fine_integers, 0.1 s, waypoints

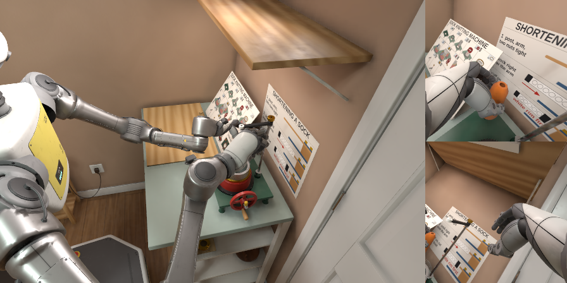R 679 -199 404, 71 29 -64, 60 24 76, 35, tips 14 25 134, 25 77 135, 7 76 135, -11 44 71. L 818 62 188, 65 -48 -59, -60 -80 -1, 39, tips 14 -23 134, 26 -77 135, 6 -80 135, -11 -47 60. Base. Camera 345 -651 898, 30 69 -66, 93 -37 4
67939,-19937,40404,13891,20612,9574,3540,1433,2498,13448,2545,7668,13521,699,7646,13515,-1066,4362,7106,81834,6158,18801,24441,-8176,12397,3944,1399,-2265,13398,2564,-7675,13519,649,-7983,13523,-1070,-4708,6006,0,0,0

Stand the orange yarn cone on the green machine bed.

67948,-19939,40399,13886,20612,9567,3615,1426,2500,13451,2536,7597,13518,647,7628,13515,-1067,4397,7083,81817,6215,17620,24441,-8175,12394,2526,1299,-3666,13098,2485,-7085,13412,695,-7187,13314,-1069,-4715,6008,5,-17,0
